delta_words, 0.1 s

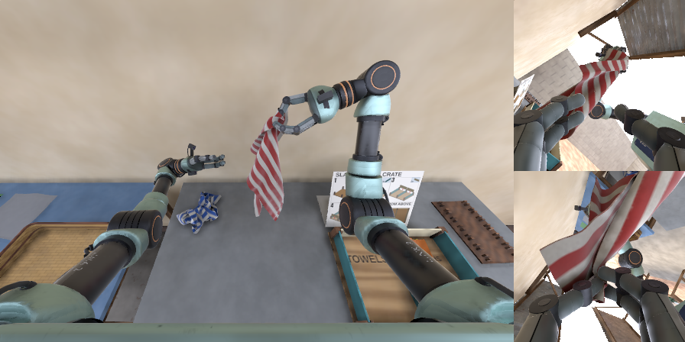R 54 246 393, -92 39 -8, 31 59 -75, 0, tips 0 -3 142, 12 7 144, -12 7 144. L -142 425 439, 91 -39 -15, -40 -73 -55, 34, tips 0 26 146, 12 -25 147, -12 -25 147. Base. Head 0 48. Camera 852, 0 74 67, 100 0 0

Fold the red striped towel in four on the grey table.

R left 1 up 4 near 4 tipaway 0t500519487i500484491m500482492 L right 1 up 1 near 1 tipnear 3 cw 2 tipright 1 open 1t500500499i500499501m500500501
